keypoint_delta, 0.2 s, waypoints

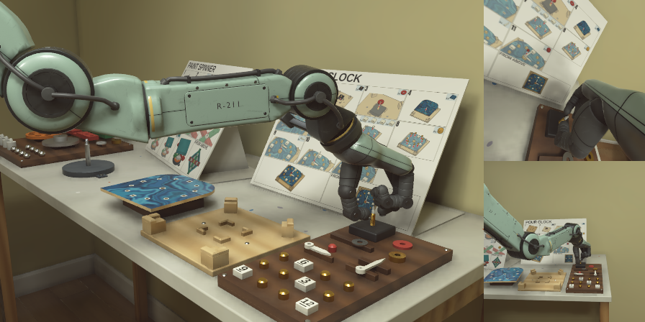R 221 299 797, 8 100 3, 94 -9 34, 7, tips 22 38 128, 24 75 131, 7 53 90, -14 48 79. Camera 1164, 0 24 97, 100 0 0

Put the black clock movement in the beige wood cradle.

R500510500496501499505500502t500500500i500500500m501500500r500500500
